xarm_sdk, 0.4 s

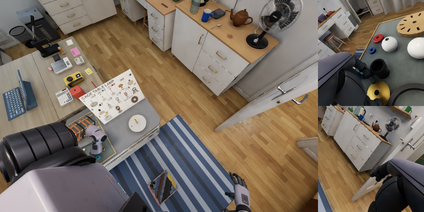R 387 -375 157, 21 12 -97, 91 34 23, 96, tips 15 -12 123, 26 106 124, 5 106 125, -16 106 122, -40 102 103. L -81 414 29, 0 8 -100, 81 59 5, 18, tips 15 -23 123, 22 -68 125, 5 -44 65, -12 -42 58, -27 -38 53. Base. Head 44 67. Camera 202 40 1008, 28 27 -92, 69 -72 0
right.set_servo_cartesian([387.3, -374.6, 157.3, 166.4, -2.2, 111.0])
right.set_gripper_position(850)
right.move_thumb(15.0, -12.1, 123.0)
right.move_index(25.9, 105.5, 124.4)
right.move_middle(5.0, 106.4, 125.3)
right.move_ring(-16.1, 106.3, 121.7)
right.move_little(-39.7, 102.1, 103.2)
left.set_servo_cartesian([-80.5, 413.5, 29.1, 177.0, -3.6, 126.4])
left.set_gripper_position(155)
left.move_thumb(15.1, -23.5, 123.2)
left.move_index(22.4, -68.1, 124.7)
left.move_middle(5.0, -43.9, 64.9)
left.move_ring(-11.6, -41.5, 57.5)
left.move_little(-27.4, -38.5, 52.8)
base.move(0.0, 0.0, 0.0)
head.move(44.0, 67.1)

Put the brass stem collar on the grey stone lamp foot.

right.set_servo_cartesian([387.3, -375.1, 157.5, 166.4, -2.2, 111.0])
right.move_thumb(15.0, -12.0, 123.1)
right.move_index(25.9, 105.4, 124.4)
right.move_middle(5.0, 106.3, 125.3)
right.move_ring(-16.1, 106.2, 121.8)
right.move_little(-39.7, 102.0, 103.2)
left.set_servo_cartesian([-78.8, 412.1, 29.8, 177.9, -13.4, 123.8])
left.set_gripper_position(320)
left.move_thumb(14.9, -10.9, 124.4)
left.move_index(23.6, -82.0, 125.8)
left.move_middle(5.0, -43.3, 73.8)
left.move_ring(-11.6, -40.5, 64.9)
left.move_little(-27.3, -37.4, 59.2)
base.move(0.2, 0.0, 0.0)
